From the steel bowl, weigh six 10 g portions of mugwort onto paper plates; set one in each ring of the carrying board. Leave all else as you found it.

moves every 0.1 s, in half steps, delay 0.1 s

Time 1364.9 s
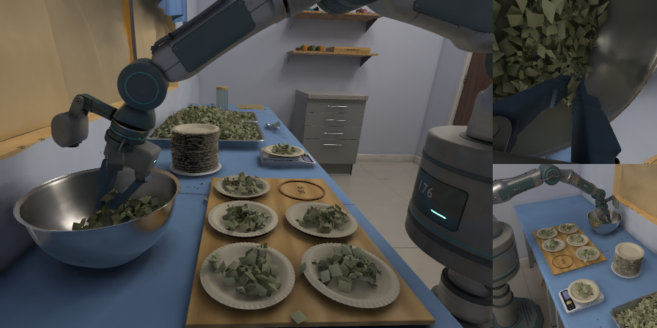C520 R431562374457590503410457507008e542458383

R499454478498486528500
R497454480497486528500
R498454482498488528500
R498464488499492524500
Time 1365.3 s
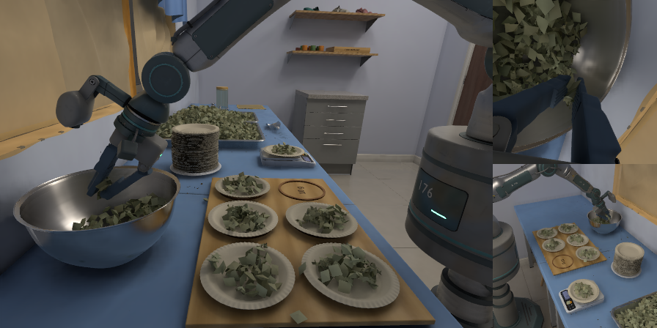C520 R430553369441581496419441499008e546446383

R498472490499494518500
R501480486499494514500
R501480484499494514500
R503478486501496516500
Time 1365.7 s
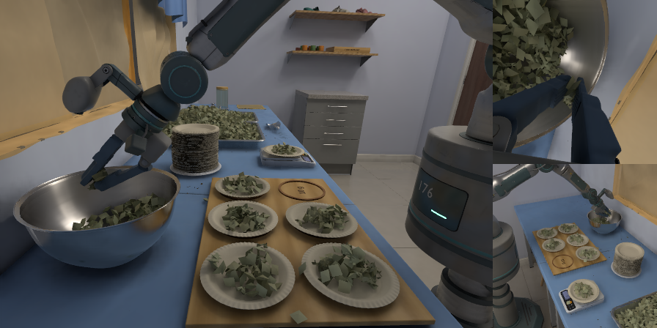C520 R429548367431572492428431496008e548441383

R501470488502496522500
R501464488503496526500
R501472490504496519500
hold
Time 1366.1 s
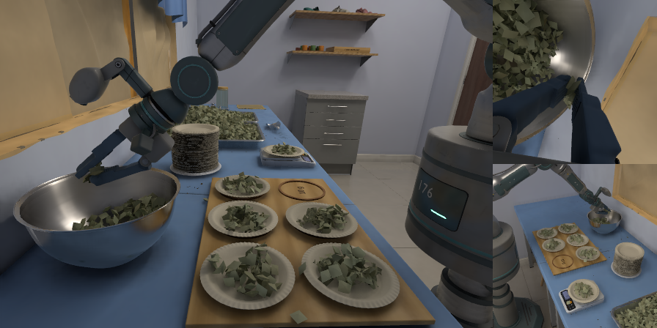C520 R429542364422562490439421493008e549438381

R500496498
hold
hold
hold
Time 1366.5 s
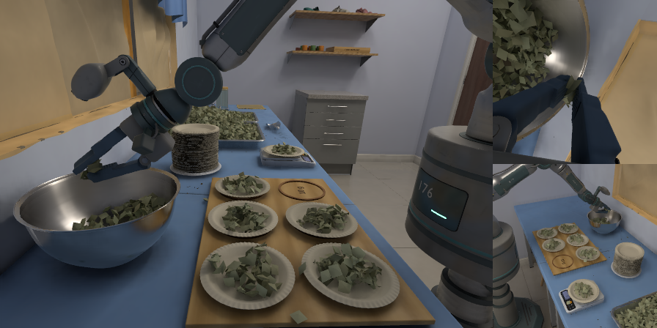C520 R429541364420559490441419492008e550438381

hold
hold
hold
hold
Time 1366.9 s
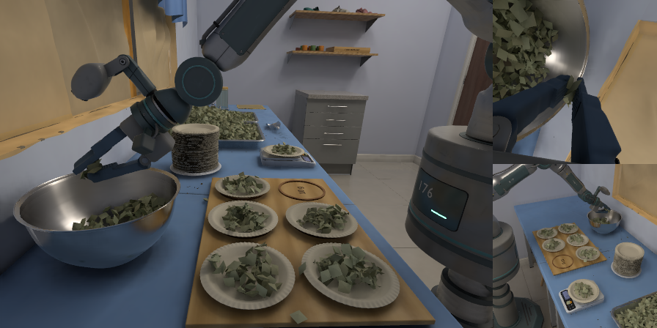C520 R429541364420559490441419492008e550438381

hold
hold
hold
hold
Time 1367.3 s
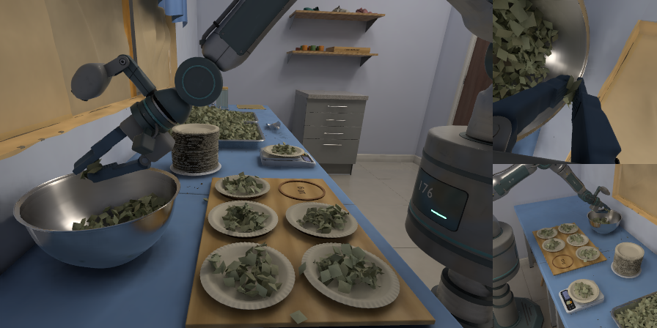C520 R429541364420559490441420492008e550438381

hold
hold
hold
hold
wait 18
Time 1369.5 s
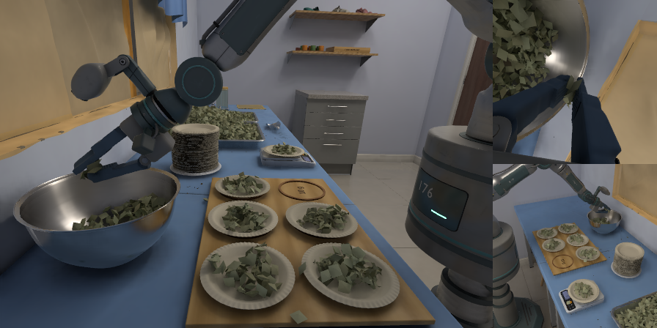C520 R429541364420559490441420492008e550438381

hold
hold
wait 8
R505500495
R518518466
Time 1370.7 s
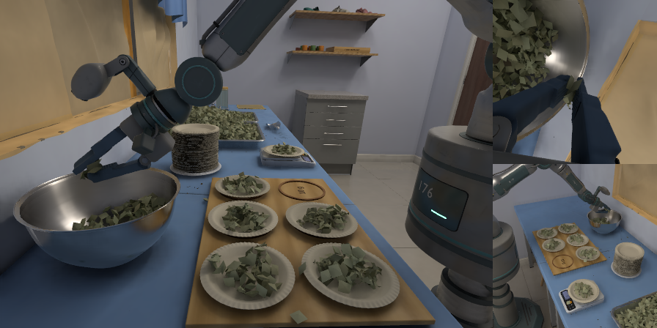C520 R429541364420559490441419492008e550438381

R530536451
R520532521
R498510595
R496496544
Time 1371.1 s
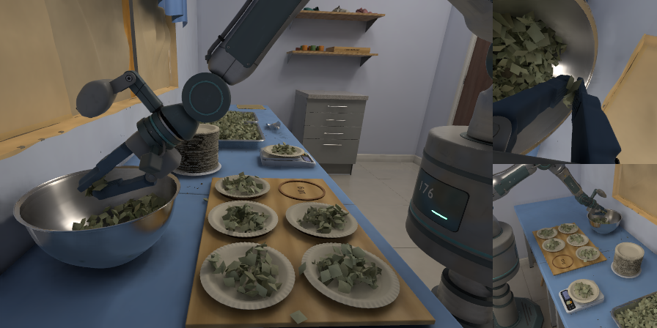C520 R432547363420559490441419491008e549439378

R510496437498500500500
R507496459
R491492567
R480474576
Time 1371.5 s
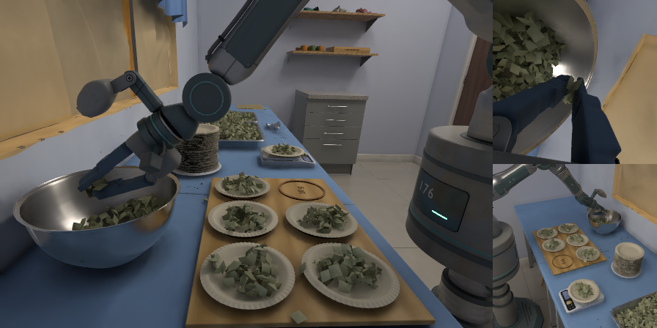C520 R432547362420559490441419492008e549439379

R483458490
R493462443
R500482468
hold
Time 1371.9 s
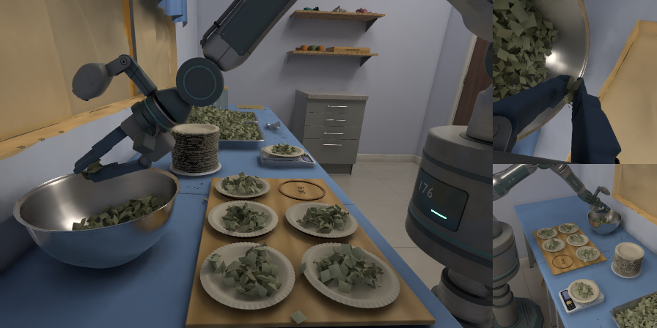C520 R429541363420559489441420492008e550438381

hold
R502498500
hold
hold
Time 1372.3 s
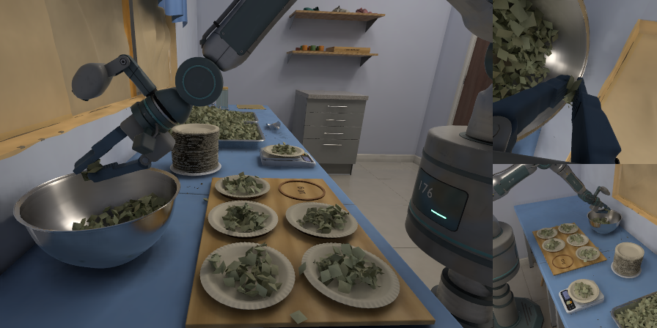C520 R429541364420559489441420492008e550438381

hold
hold
hold
hold
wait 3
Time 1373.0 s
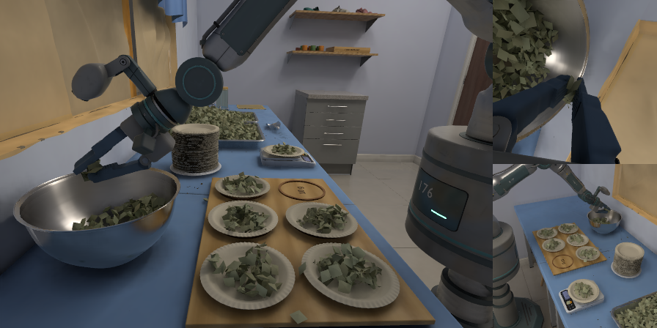C520 R429541364420559489441419492008e550438381

hold
hold
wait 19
R506502501488510499500
R510508501474520497500
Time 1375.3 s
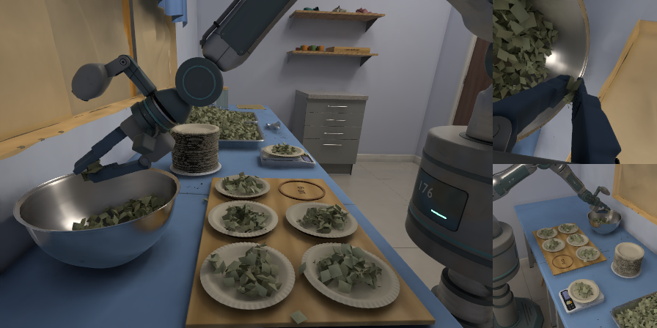C520 R429541364420559489441419493008e550438381

R512512501466524496500
R512512503466526496500
R512512504466526497500
R512510502466526497500
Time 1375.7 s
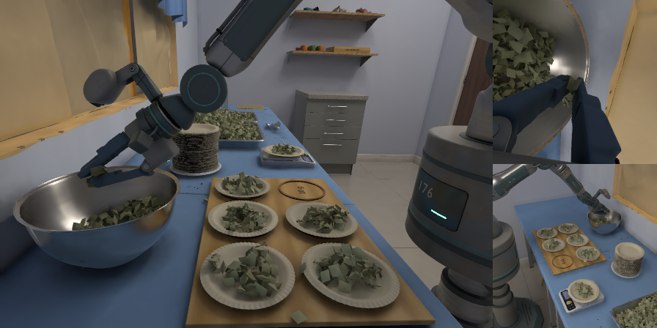C520 R431544364420559490440423521008e550438381

R508506501468524496500
R504500501467524496500
R502498502467524496500
R502498502466524495500
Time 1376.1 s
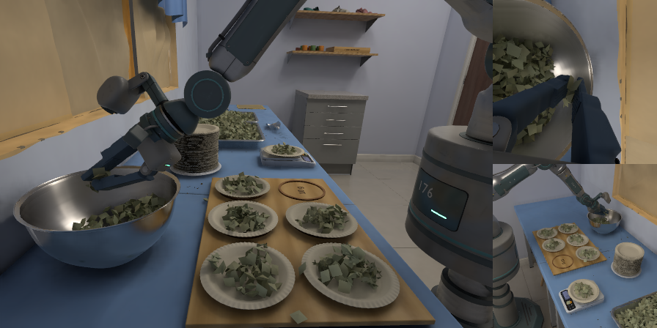C520 R432545364420559489444433548008e549439381

R502496499468524497500
R503496501469524496500
R503496501480516498500
hold
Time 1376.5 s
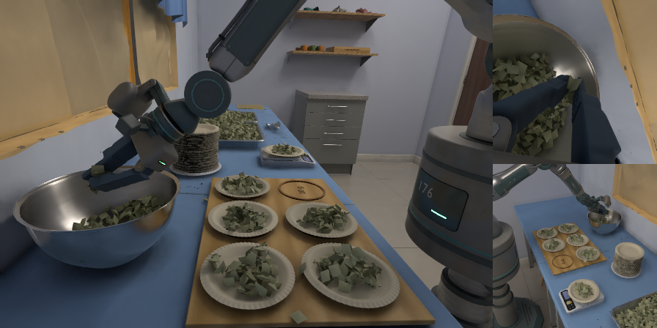C520 R432546364420559489452448570008e549439381

hold
hold
hold
hold
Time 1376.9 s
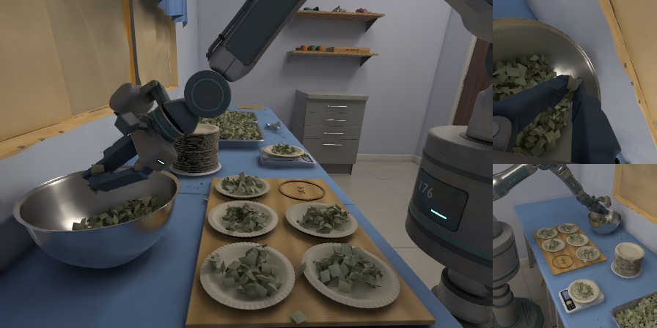C520 R432545364420559489452448571008e549439381

hold
hold
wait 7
R504496503513490502500
R504496503525482505500
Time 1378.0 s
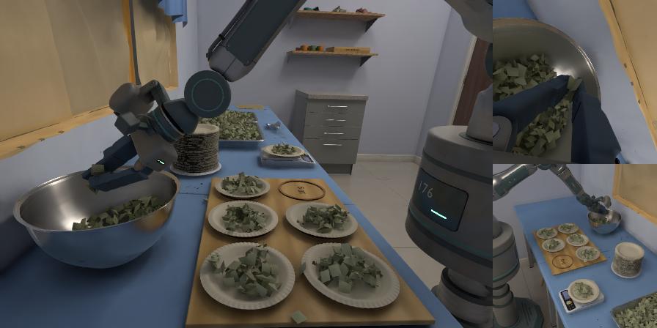C520 R432545364420559489452448571008e549439381

R501498502533476504500
R502498499534474503500
R502498499534474505500
R502494501533476505500
